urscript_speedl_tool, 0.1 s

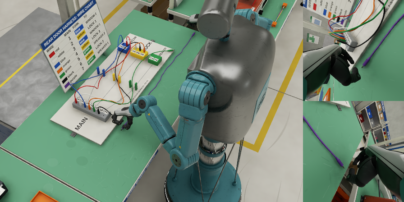R 254 1410 1751, 14 93 34, -88 -4 48, 6, tips 17 32 106, 18 62 108, 7 44 74. L -155 1411 1022, -21 93 -30, 88 5 -48, 6, tips 17 -32 106, 18 -62 108, 6 -43 74. Base. Camera 1443, -1 77 64, 100 1 0

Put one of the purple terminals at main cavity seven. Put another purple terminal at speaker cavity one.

speedl(in_tool([0.050, 0.002, 0.028, 0.00, 0.00, 0.00]), a=5) # right
rq_move(240) # right
set_thumb([0.000, 0.000, 0.000]) # right
set_index([0.000, 0.000, 0.000]) # right
set_middle([0.000, 0.000, 0.000]) # right
speedl(in_tool([0.041, 0.006, 0.032, 0.00, 0.00, 0.00]), a=5) # left
rq_move(240) # left
set_thumb([0.000, 0.000, 0.000]) # left
set_index([0.000, 0.000, 0.000]) # left
set_middle([0.000, 0.000, 0.000]) # left
set_base([0.000, 0.000, 0.00])
